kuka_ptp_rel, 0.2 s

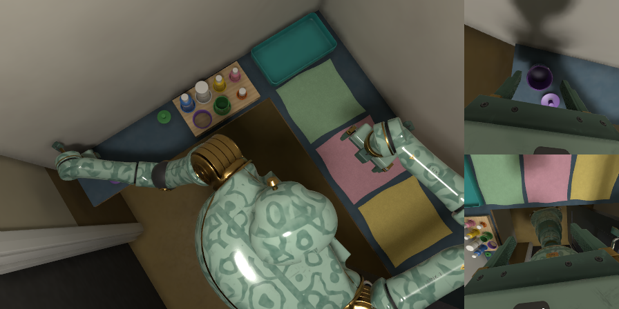R joints 119 12 -100 106 -95 95 -119, 348 5 412, 0 0 -100, 0 -100 0, 110. L joints -18 16 134 76 157 114 92, -270 606 84, 3 21 -98, 98 -18 -1, 78. Torso joints 447. Base. Camera -31 123 1472, 11 11 -99, 73 -68 1

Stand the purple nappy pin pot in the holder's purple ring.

L: PTP_REL {A1 0.00, A2 0.16, A3 0.16, A4 -0.42, A5 0.05, A6 -0.38, A7 0.01}
